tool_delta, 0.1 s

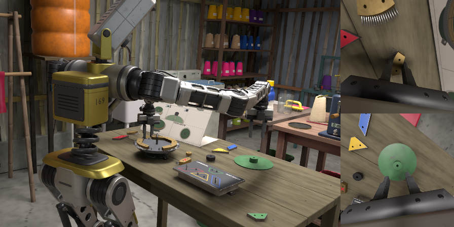R 405 402 1413, 0 100 0, 100 0 -5, 42. L -89 517 1675, 0 100 0, 96 0 27, 25. Base. Camera 534, 1 22 97, 100 -6 0

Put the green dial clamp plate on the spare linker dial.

R500501505500500497524 L499500494500500500476 B500500500
